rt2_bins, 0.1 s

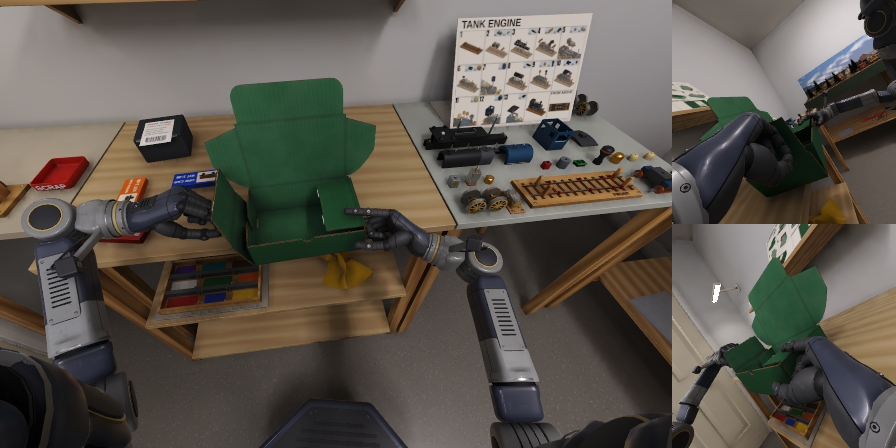R 441 -20 869, -31 94 -16, 88 34 34, 23, tips 17 36 125, 30 105 125, 6 43 75, -10 40 66, -21 39 60. L 415 244 910, 14 -71 -69, -28 64 -72, 0, tips 17 -41 119, 18 -51 119, 7 -44 71, -9 -40 63, -21 -39 57. Base. Camera 107 5 1313, 64 4 -77, 6 -100 0

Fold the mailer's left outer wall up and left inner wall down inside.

0 128 128 128 128 128 128 202 128 128 128 128 128 128 128 128 128 128 128 128 128 128 128 130 124 128 129 121 125 198 128 128 128 127 125 128 128 128 128 128 128 128 128 128 128 128 128 128
